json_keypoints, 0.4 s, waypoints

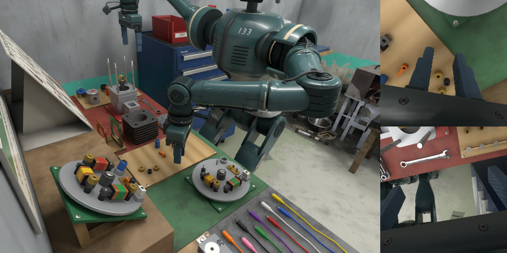R 356 -322 259, 0 0 -100, 0 -100 0, 110. L 474 182 70, 0 0 -100, 79 62 -1, 27. Base. Camera 805 614 525, -54 -64 -54, -78 62 5
{"right": {"points": [356.4, -322.1, 378.8, 356.4, -257.1, 258.8, 356.3, -387.1, 258.8]}, "left": {"points": [474.5, 182.9, 189.6, 492.5, 196.8, 69.5, 455.6, 167.8, 69.8]}, "base": [0.0, 0.0, 0.000]}

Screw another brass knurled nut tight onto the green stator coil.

{"right": {"points": [356.4, -322.0, 379.4, 356.5, -257.0, 259.4, 356.4, -387.0, 259.4]}, "left": {"points": [516.4, 137.5, 179.2, 521.3, 159.7, 59.0, 510.8, 114.0, 59.3]}, "base": [-0.2, 0.2, 0.000]}
